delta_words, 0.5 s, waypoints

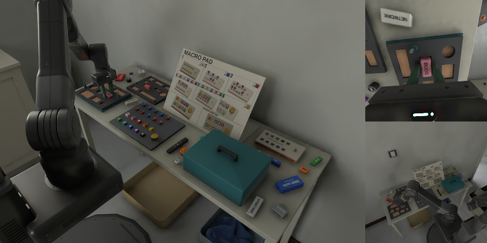R -385 725 1147, 0 100 0, -67 0 -74, 32. Base. Camera 759, -1 62 78, 100 1 0

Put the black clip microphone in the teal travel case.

R right 17 up 39 away 39 ccw 7 open 10 B500500500
